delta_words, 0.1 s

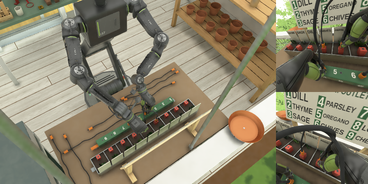R 76 1293 573, 33 90 27, 61 1 -79, 0, tips 15 36 124, 16 58 125, 6 44 67, -10 40 59, -21 40 54. L 84 1339 689, -17 91 -39, -91 1 41, 0, tips 15 -35 124, 16 -57 125, 6 -44 68, -10 -40 61, -21 -40 55. Base. Camera 2206, 2 85 53, 100 -3 0

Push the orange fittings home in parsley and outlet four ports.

R left 1 down 6 away 2 tipnear 1t506538480i508465478m500500499r500501498l500500499 L down 7 near 1 tipaway 0 close 1t504467484i506532482m500500498r500499498l500500499 B500500500
